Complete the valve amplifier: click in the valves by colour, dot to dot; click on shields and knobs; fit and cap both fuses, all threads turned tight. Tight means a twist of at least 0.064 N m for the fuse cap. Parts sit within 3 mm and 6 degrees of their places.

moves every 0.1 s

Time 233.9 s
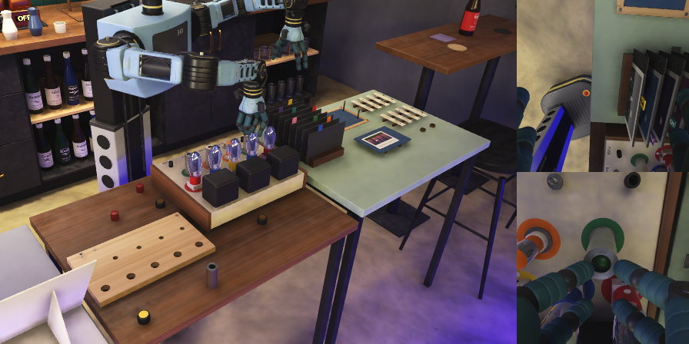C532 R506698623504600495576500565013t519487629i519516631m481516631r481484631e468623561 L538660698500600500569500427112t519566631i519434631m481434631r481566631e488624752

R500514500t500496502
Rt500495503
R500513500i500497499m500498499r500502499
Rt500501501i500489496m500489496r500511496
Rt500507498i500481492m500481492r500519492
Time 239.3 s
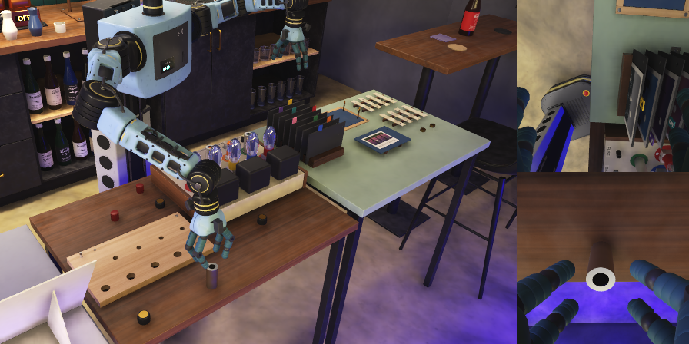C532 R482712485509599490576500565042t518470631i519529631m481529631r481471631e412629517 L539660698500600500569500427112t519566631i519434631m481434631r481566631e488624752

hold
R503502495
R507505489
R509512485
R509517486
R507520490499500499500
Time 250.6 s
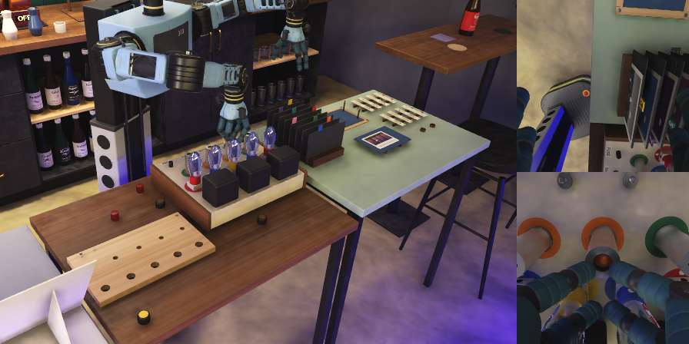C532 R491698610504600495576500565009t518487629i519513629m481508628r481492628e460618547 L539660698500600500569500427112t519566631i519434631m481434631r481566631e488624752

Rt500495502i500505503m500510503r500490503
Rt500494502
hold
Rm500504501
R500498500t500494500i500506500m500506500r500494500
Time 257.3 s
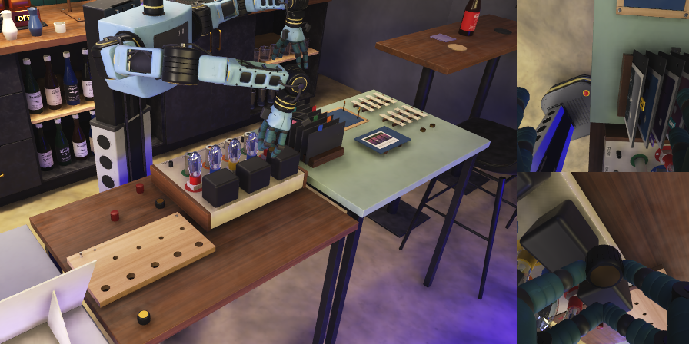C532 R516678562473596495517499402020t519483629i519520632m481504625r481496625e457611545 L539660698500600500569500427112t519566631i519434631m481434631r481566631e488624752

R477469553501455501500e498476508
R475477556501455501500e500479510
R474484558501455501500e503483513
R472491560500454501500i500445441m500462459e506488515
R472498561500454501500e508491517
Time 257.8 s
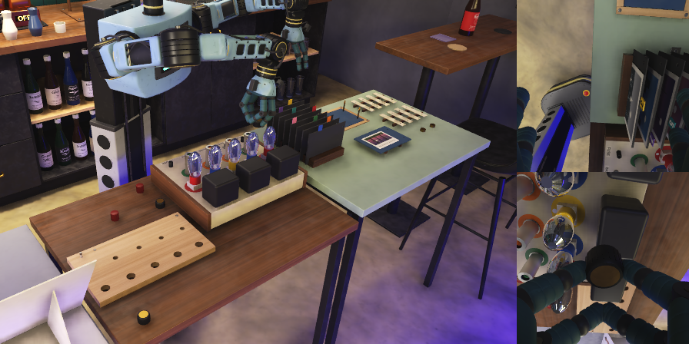C532 R505666586484596477579499439020t519483629i519520632m481504625r481496625e457602549 L539660698500600500569500427112t519566631i519434631m481434631r481566631e488624752

R471505560501455501500
R472512559501455501500
R472521557501455501500
R473528554501455500500
R475536550501455500500e517511525
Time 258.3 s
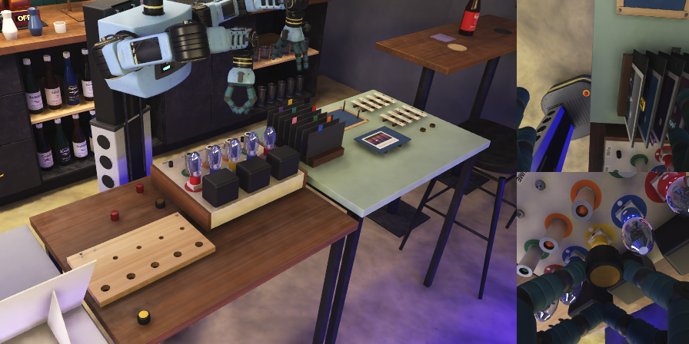C532 R494672610501596471600500501020t519483629i519520632m481504625r481496625e462602558 L539660698500600500569500427112t519566631i519434631m481434631r481566631e488624752

R477543545501455500500e517515526
R479553540501457501500e517520526
R482560534501460501500
R486559526502470501500t500540473
R490551518502480500500
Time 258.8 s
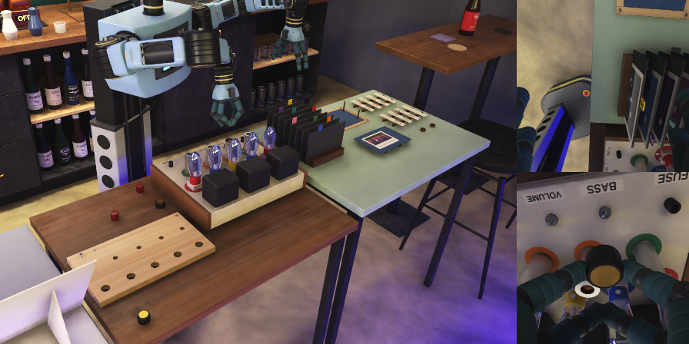C532 R486692625515596475584501554020t519483629i519520632m481504625r481496625e469611570 L539660698500600500569500427112t519566631i519434631m481434631r481566631e488624752

R493534510501489500500
R496517504
hold
hold
hold
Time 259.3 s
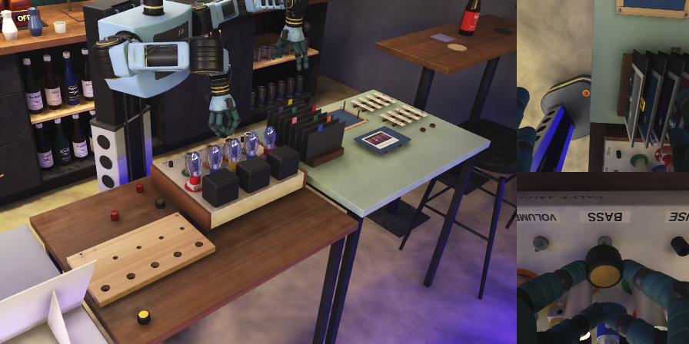C532 R484703629518596478576501565020t519483629i519520632m481504625r481496625e470615573 L539660698500600500569500427112t519566631i519434631m481434631r481566631e488624752

R501508496503500497500
R503516493505500495500
R503520493
R500518496
R499515498501500499500
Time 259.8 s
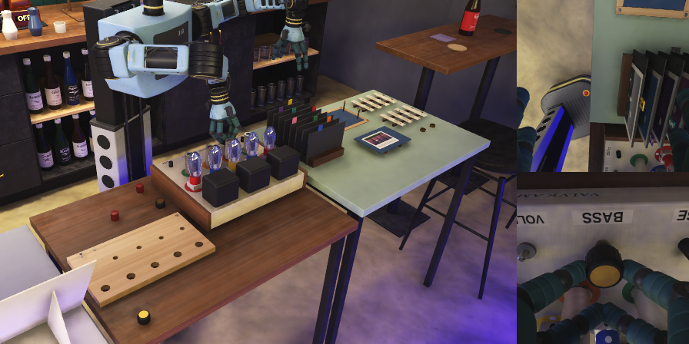C532 R486709627522596483576495565020t519483629i519520632m481504625r481496625e470618571 L539660698500600500569500427112t519566631i519434631m481434631r481566631e488624752

R499513500
R499512500e502504506
R499510500t499539474i501445440e502503506
R499509499
R498509499
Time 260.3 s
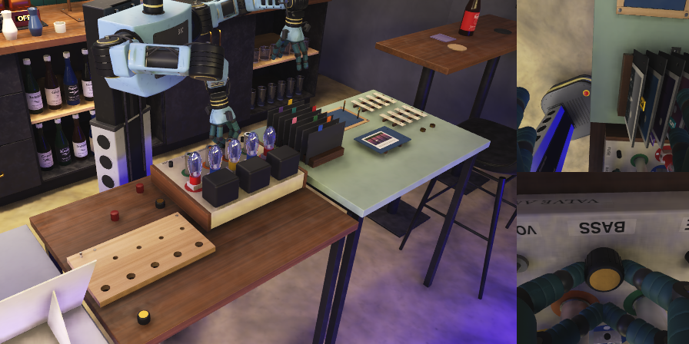C532 R486713628522596483576494565019t518483629i519519631m481504625r481496625e471619572 L538660698500600500569500427112t519566631i519434631m481434631r481566631e488624752

R499510499
R499509499t501540471i500446444
hold
hold
hold
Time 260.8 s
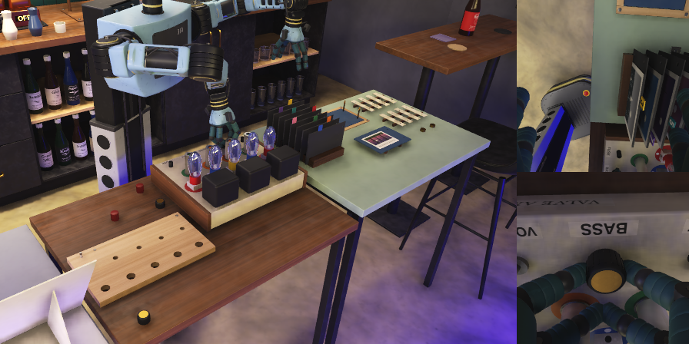C532 R486714627522596484576494565019t518485628i519520631m481504625r481496625e471620572 L538660698500600500569500427112t519566631i519434631m481434631r481566631e488624752

R499501500t501538473
R499497500500500500500
R499496500
hold
hold
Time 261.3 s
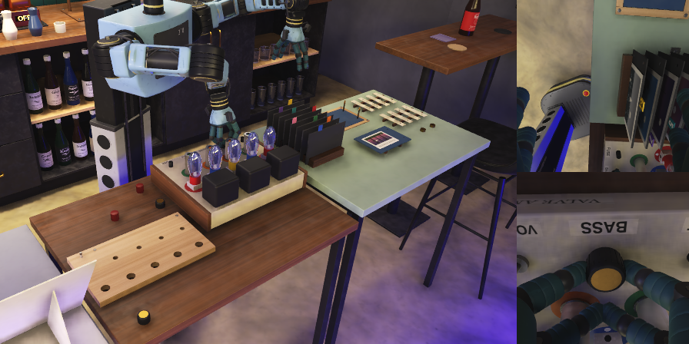C532 R486713627522596484576494565019t519484628i519520631m481504625r481496625e471620571 L539660698500600500569500427112t519566631i519434631m481434631r481566631e488624752

hold
R498497500
hold
Rt500522489i500463479m500476483r500524483
R498498500t500499500i500499500m500501500r500501500
Rt500498500i500502500m500502500r500498500
R498500500t500496500i500504499m500504500r500496500
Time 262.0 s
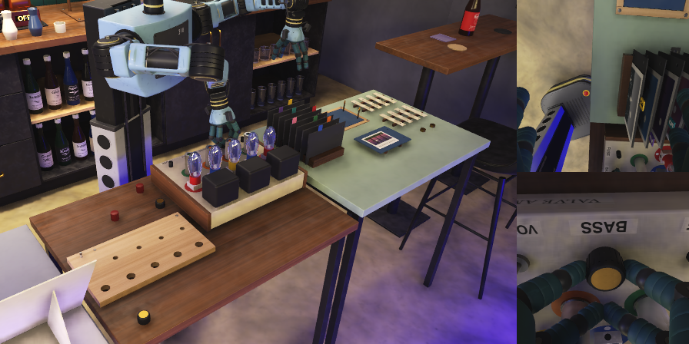C532 R486713627522596484576494565024t519482629i519522632m481507626r481494626e471620571 L539660698500600500569500427112t519566631i519434631m481434631r481566631e488624752

Rt500491501i500508499m500513502r500486502
R499500500t500487502i500509500m500517504r500483504
R499493499t500492502i500505500m500517504r500483504
R499482499m500512503r500488503
R498465498m500508502r500492502
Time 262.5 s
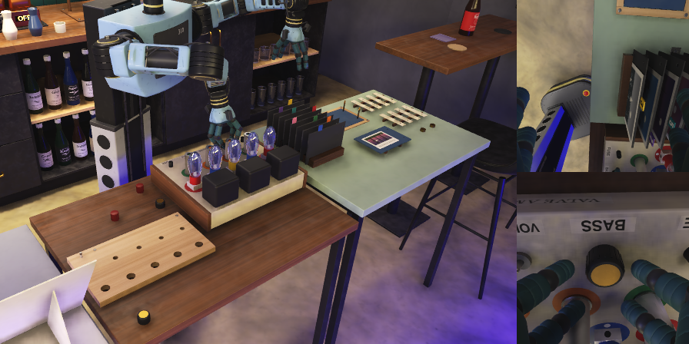C532 R486712628522596484576494565043t519470631i519530631m481523630r481477630e471619571 L539660698500600500569500427112t519566631i519434631m481434631r481566631e488624752

R497447497500501500500t499500500
R494436490e485464478
R491432478500502500500e477462468
R488440461500503500500m500501500r500499500e468466456
R487454444500505501500e460476446
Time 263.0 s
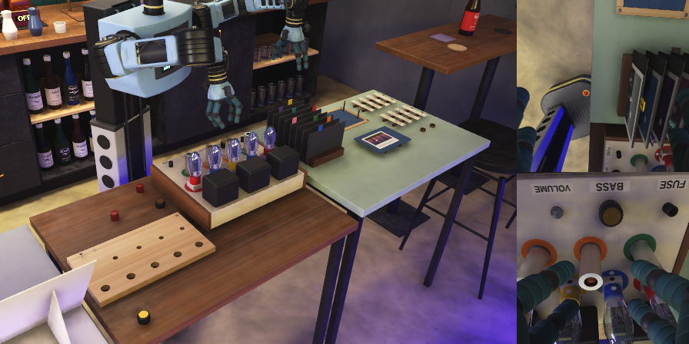C532 R484686621522596484577493563043t518470631i519530631m481529631r481471631e463605559 L539660699500600500569500427112t519566631i519434631m481434631r481566631e488624752

R488471431500507502500e452486439
R489485424500509502500e447497440
R490496421500511502500e442503444
R491503421500512502500
R492507421500513502500
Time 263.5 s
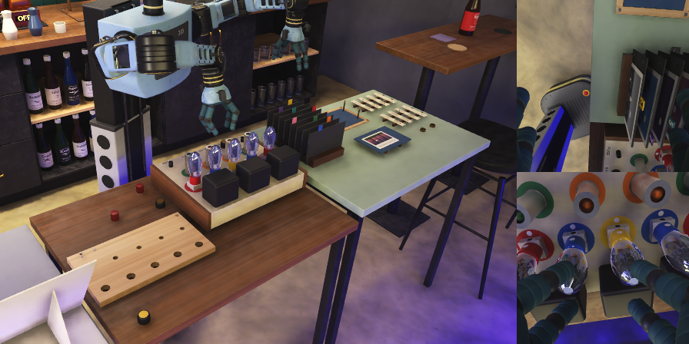C532 R481679593518597483584494555043t518470631i519530631m481529631r481471631e441603533 L539660698500600500569500427112t519566631i519434631m481434631r481566631e488624752

R492511421500514502500
R492514421500515502500
R491516420499515502500e445519479
R490518421499515502500e450518485
R490518421499515502500e456518490
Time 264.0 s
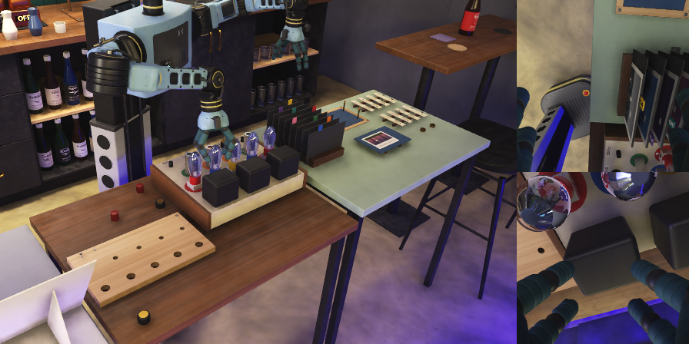C532 R480685557511598481594496535043t518470631i519530631m481529631r481471631e417611520 L539660698500600500569500427112t519566631i519434631m481434631r481566631e488624752

R490520422498515501500e459523492
R489521422498514501500e465525495
R487522422497514501500e473520498
R486523422497513501500
R484524424497512501500
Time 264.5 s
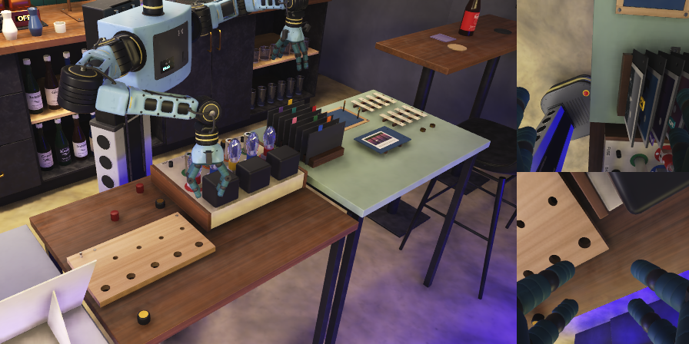C532 R477693524506597478599498515043t518470631i519530631m481529631r481471631e402620517 L539660698500600500569500427112t519566631i519434631m481434631r481566631e488624752

R482524424497511501500
R480525425497511501500
R477526426497510501500
R474527428498509501500
R471528429498507501500
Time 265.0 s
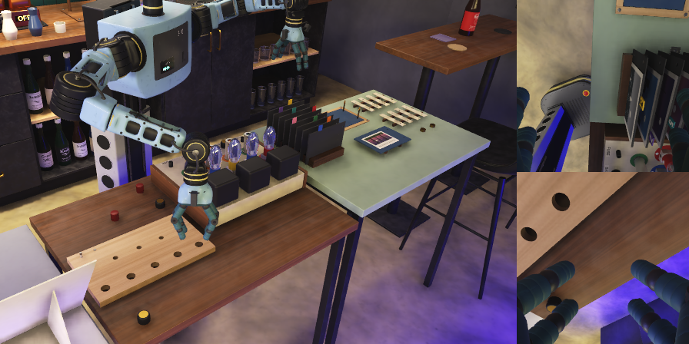C532 R471704492501597475600499500043t518470631i519530631m481529631r481471631e399624517 L539660698500600500569500427112t519566631i519434631m481434631r481566631e488625752

R467528431498506501500
R463529433497505500500
R459529436497504500500
R455530440498503500500
R456528447
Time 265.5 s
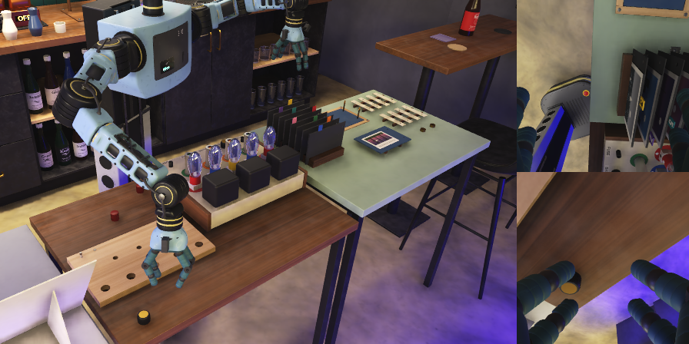C532 R457717464498597474600500493043t518470631i519530631m481529631r481471631e401629517 L539660698500600500569500427112t519566631i519434631m481434631r481566631e488625752

R459525456
R469518468
R482510482
hold
R497501498
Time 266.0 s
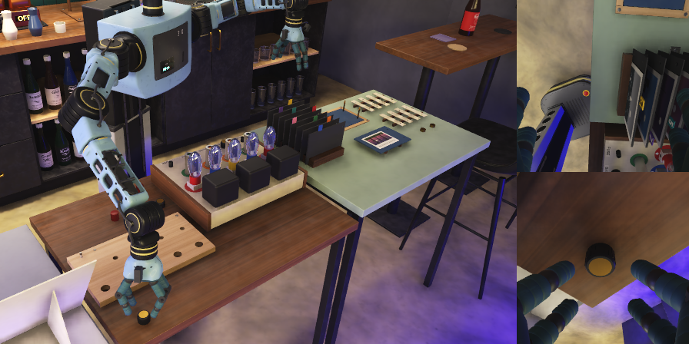C532 R446724451498597474600499492043t518470631i519530631m481529631r481471631e404633517 L539660698500600500569500427112t519566631i519434631m481434631r481566631e488625752

R498500500
hold
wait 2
R500499502
hold
hold
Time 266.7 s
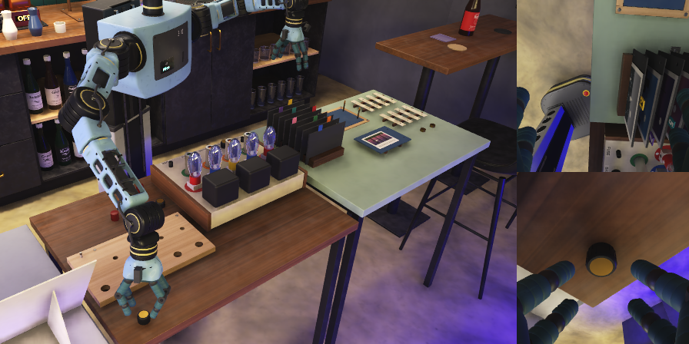C532 R446724451498596473600500492043t518470631i519530631m481529631r481471631e404634517 L539660698500600500569500427112t519566631i519434631m481434631r481566631e488625752

R499499502
hold
hold
hold
R499501497
R498504493499500500500
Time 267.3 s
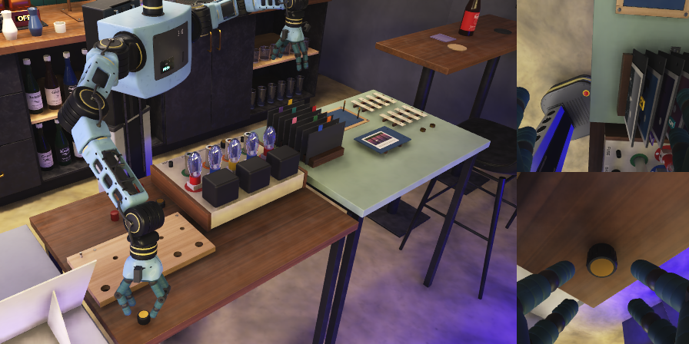C532 R446724451498596473600500492043t518470631i519530631m481529631r481471631e404634517 L539660698500600500569500427112t519566631i519434631m481434631r481566631e488625752

R498509491
R498513492
R498514495
R498512498
R499507500
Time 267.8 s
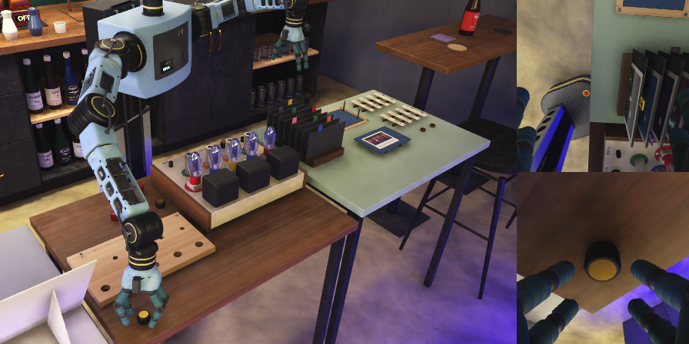C532 R445729448498596473600500492043t518470631i519530631m481529631r481471631e409638518 L539660698500600500569500427112t519566631i519434631m481434631r481566631e488625752

hold
hold
hold
R499500501t500505500i500494500m500494500r500506500
Rt500512500i500488500m500488500r500512500
R499501501m500488500r500512500
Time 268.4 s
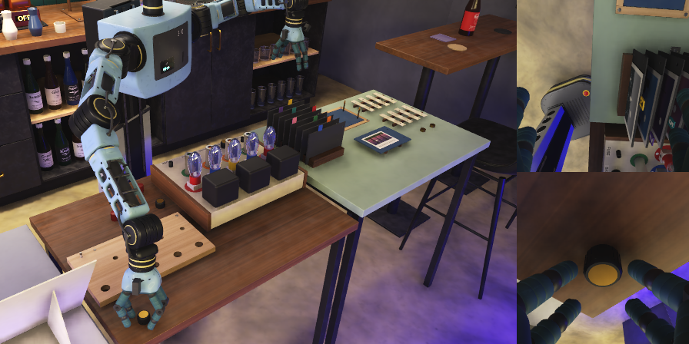C532 R445730448498596473600500492034t518475631i519525631m481525631r481475631e409639518 L539660698500600500569500427112t519566631i519434631m481434631r481566631e488625752

Rt500511500i500488500m500488500r500512500
Rt500507498i500488496m500489496r500512496
R501498500t500523488i500463479m500467480r500534479
R508491499t500537475i500448455m500455458r500545458
R517481501501499501500t500540470i500447447m500460457r500540457
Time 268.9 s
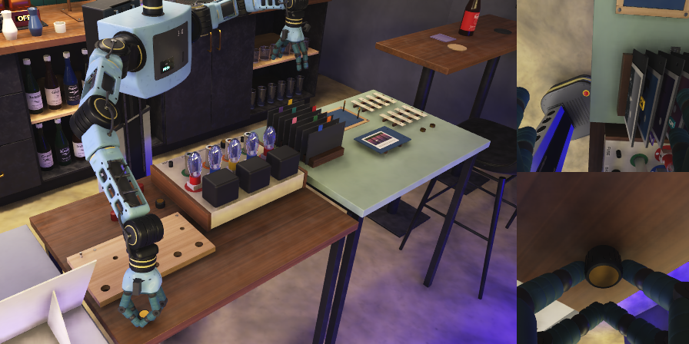C532 R446730448498596473600500492021t518482630i519520631m481505625r481496625e410639518 L539660698500600500569500427112t519566631i519434631m481434631r481566631e488625752

R531471512503496500500t501541471i500446445m500460458r500539458
R542466526505492500500t501539472
R546468543507488500500
R545473555508486500500e493480498
R540480566509485500500e491484498
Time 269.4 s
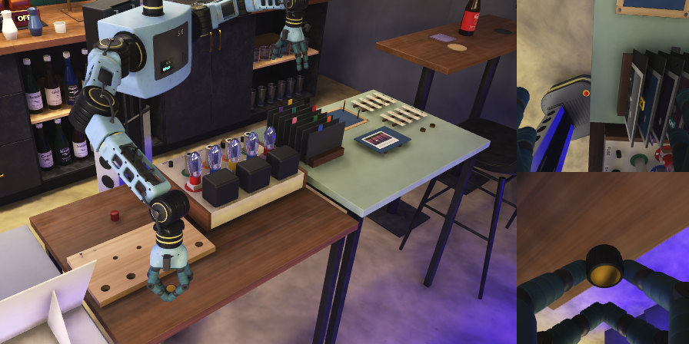C532 R462718460500598479600500504020t519483629i519520631m481505625r481496625e409632517 L539660698500600500569500427112t519566631i519434631m481434631r481566631e488624752

R535485572510484500500e491488499
R528490576510484501500e493491499
R522494578510484501500e495493499
R514498580510485502500
R505500579510486502500
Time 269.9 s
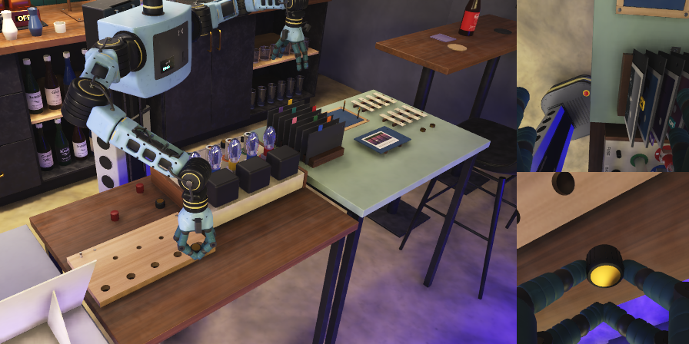C532 R473714492502600492596501526020t519483629i519520631m481505625r481496625e405627517 L539660698500600500569500427112t519566631i519434631m481434631r481566631e488624752

R495502569508489502500
R488503554506492501500
R488503534
hold
hold
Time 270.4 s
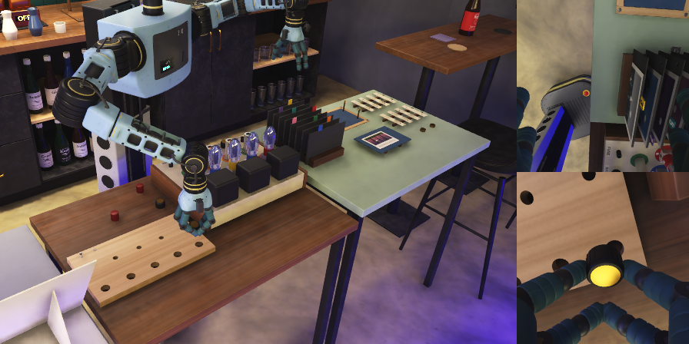C532 R470715513500600499593500537020t519483629i519520631m481505625r481496625e400628517 L538660698500600500569500427112t519566631i519434631m481434631r481566631e488624752

hold
hold
Rt499539473i501446443
B497502496
B489507484
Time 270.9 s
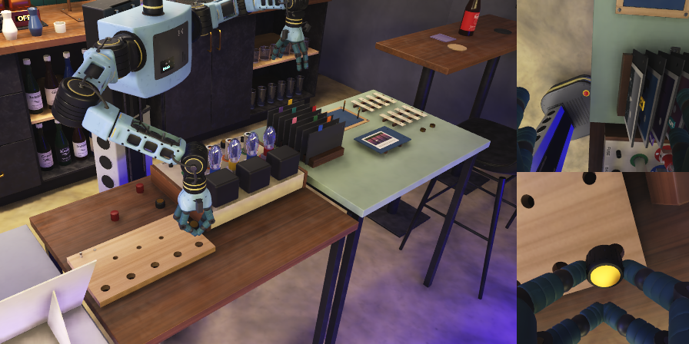C532 R469715513500600500593500536020t519483629i519520631m481505625r481496625e399628517 L539660698500600500568500427112t519566631i519434631m481434631r481566631e488624752

B478515467
B467522452
B460527441
B456530435
R500499501 B457531435
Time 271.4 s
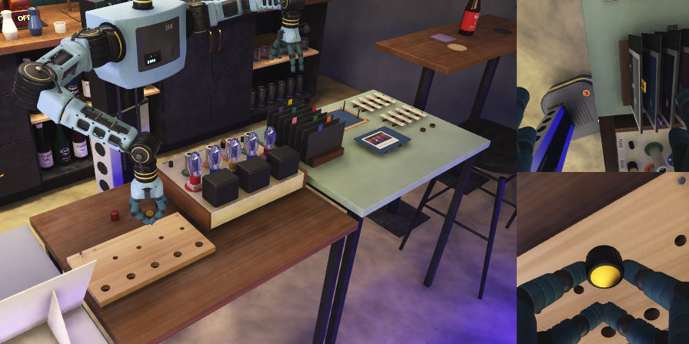C532 R432715524500600500598500519020t518483629i519520631m481505625r481496625e364628541 L535660693500600500554500416112t519566631i519434631m481434631r481566631e495624756

B460528440
B467523449
B476516463
B487509480
hold
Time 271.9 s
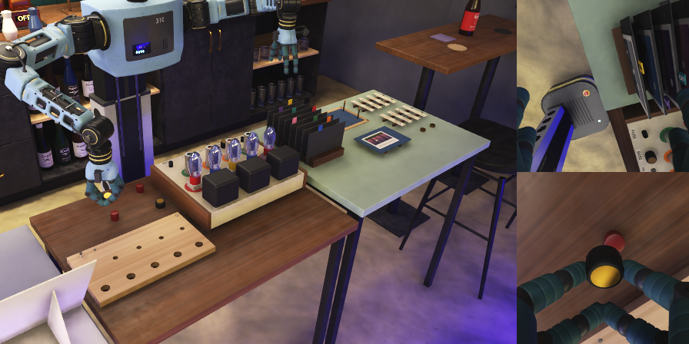C532 R402714540500600500600500502020t518483629i519520631m481505625r481496625e339628567 L532660690500600500539500408112t519566631i519434631m481434631r481566631e504624757

hold
hold
hold
hold
hold
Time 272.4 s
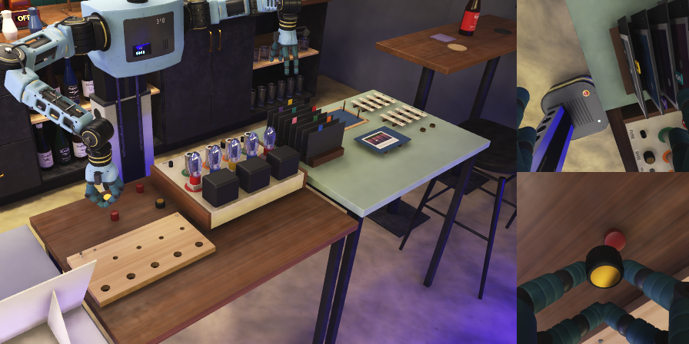C532 R403715539500600500600500502020t518483629i519520631m481505625r481496625e339628567 L533660688500600500539500408112t519566631i519434631m481434631r481566631e504624757

hold
Rt500539474
hold
hold
hold
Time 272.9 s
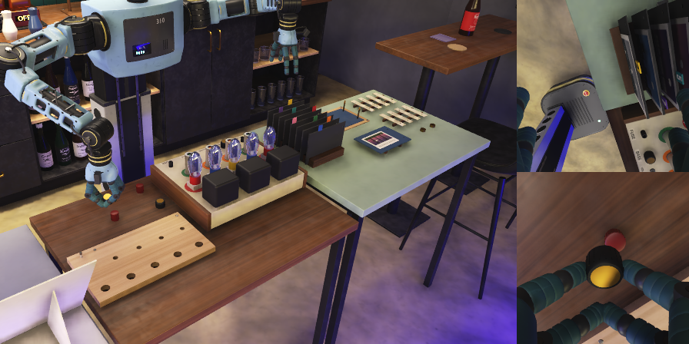C532 R403715539500600500600500502020t518483629i519520631m481505625r481496625e339628567 L532660688500600500539500408112t519566631i519434631m481434631r481566631e504624757

R506494509
R515489517499498500500
R527482529498496500500
R536476539497494500500
R542473546497491500500
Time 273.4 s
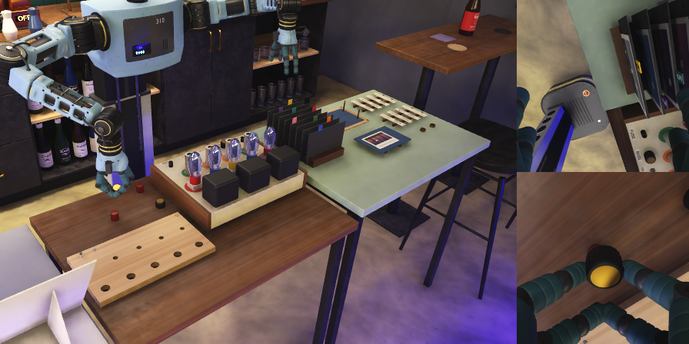C532 R410710548500600498600500506020t518483629i519520631m481505625r481496625e341627566 L532660689500600500539500408112t519566631i519434631m481434631r481566631e504624757

R544472550496488500500e527489490
R546472551495486499500i501446442e533487489
R546473552494485499500
R547475552494485498500
R547477553495484498500
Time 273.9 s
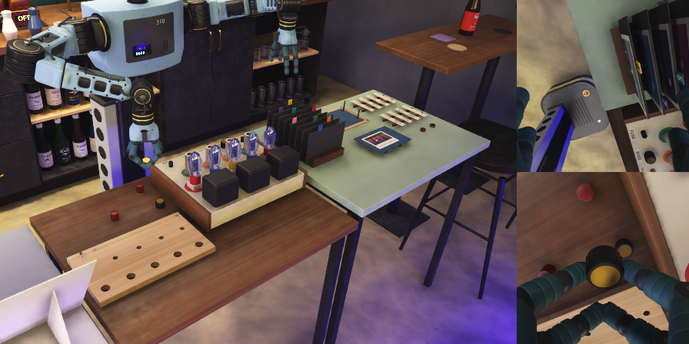C532 R429698569502599490597500525020t518483629i519520631m481505625r481496625e356622562 L532660689500600500539500408112t519566631i519434631m481434631r481566631e504625757

R548480554495484498500
R548482554495485498500e563486500
R548485555495485497500
R549489555495485497500
R549495555495484496500t501538475
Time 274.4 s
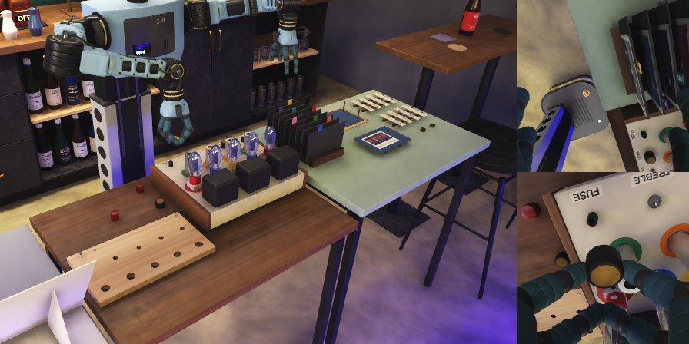C532 R450691593508598483589501546020t518483629i519520631m481505625r481496625e382617564 L533660689500600500539500408112t519566631i519434631m481434631r481566631e504624757

R549502554495484496500
R546513552496486496500e563507526
R542523548497487496500e558512529
R533530538498491497500
R523531526499494497500
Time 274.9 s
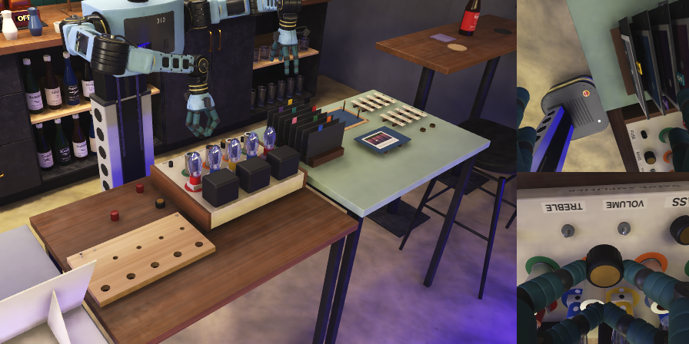C532 R468697615516596479578501562020t519483629i519520631m481505625r481496625e407620575 L533660689500600500539500408112t519566631i519434631m481434631r481566631e504624757

R512523514499497498500
hold
Rt499538475i501446441
hold
hold
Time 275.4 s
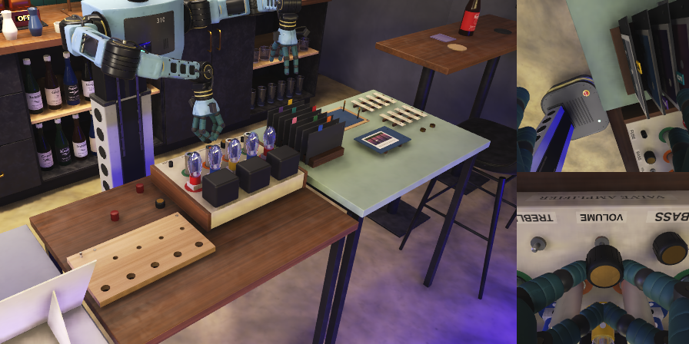C532 R471703618518596479576500564020t519483629i519520631m481505625r481496625e412624578 L533660689500600500539500408112t519566631i519434631m481434631r481566631e504624757

hold
hold
R499500499
R498500498
hold
hold
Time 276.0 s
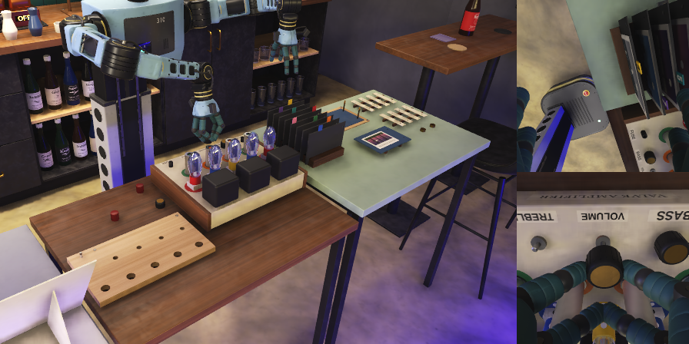C532 R471703618518596479576500564020t518483629i519520631m481505625r481496625e411624578 L533660689500600500539500408112t519566631i519434631m481434631r481566631e503624757

R499499500
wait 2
R500507496503500498500
R501515493504500497500t500538476i501446440
R501519493504500497500
R500518496
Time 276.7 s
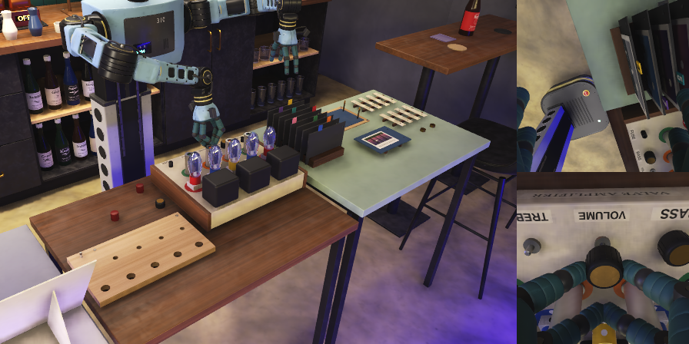C532 R472707616520596482576496564020t518483629i519520631m481505625r481496625e410626577 L533660689500600500539500408112t519566631i519434631m481434631r481566631e503624757

R499515499
R499513500
R499511501
R499511500
R499510499
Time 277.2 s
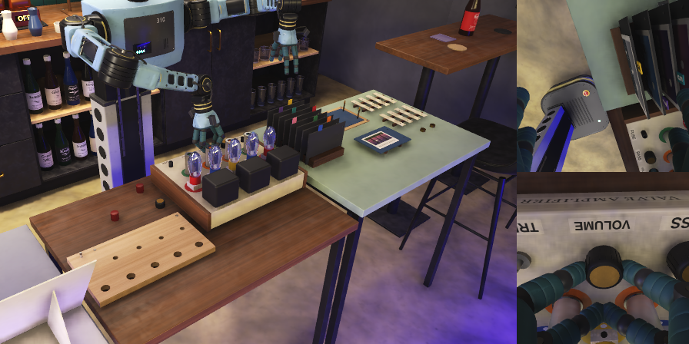C532 R472712616520596483576495564020t518483629i519520631m481505625r481496625e410630577 L533660689500600500539500408112t519566631i519434631m481434631r481566631e503624757

R499511499
R499510499
Rt501540471i500447448
hold
hold
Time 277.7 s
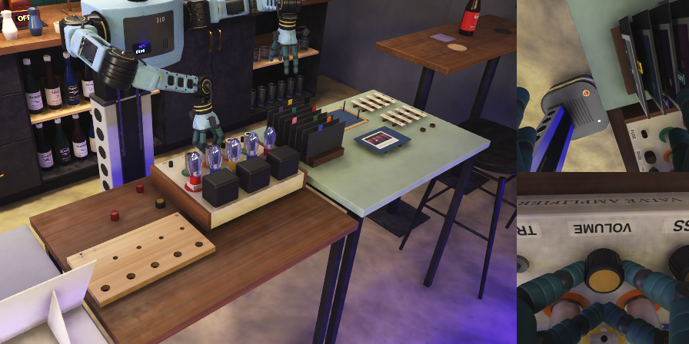C532 R472713616520596483576495564019t519484629i519519630m481505625r481496625e410630577 L532660689500600500539500408112t519566631i519434631m481434631r481566631e504624757

R499501500
R499496501
R499495501
hold
hold
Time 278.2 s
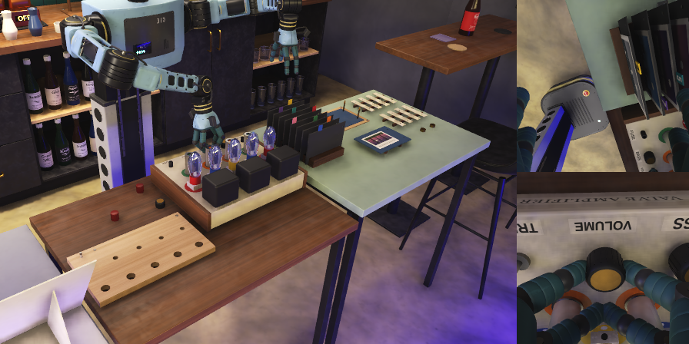C532 R472712616520596483576495564019t520484628i519520630m481505625r481496625e410630577 L533660689500600500539500408112t519566631i519434631m481434631r481566631e504624757

hold
hold
hold
R499501500t499522489i500464480m500476483r500524483
R499502500t500501500i500501500m500500499r500500499
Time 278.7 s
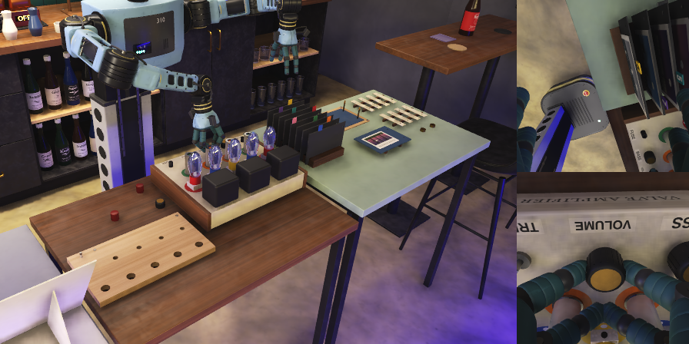C532 R472712616520596483576495564019t519484628i519520630m481505625r481496625e410630577 L533660689500600500539500408112t519566631i519434631m481434631r481566631e503624757

R499503500t500498500i500502500m500502500r500498500
R499501500t500496500i500504500m500504500r500496500
R500496500501500501500t500493501i500505500m500511502r500488502
R500489499502500503500t500491502i500506500m500514504r500485504e501491500
R500483499505500507500t499493502i500502500m500514504r500485504
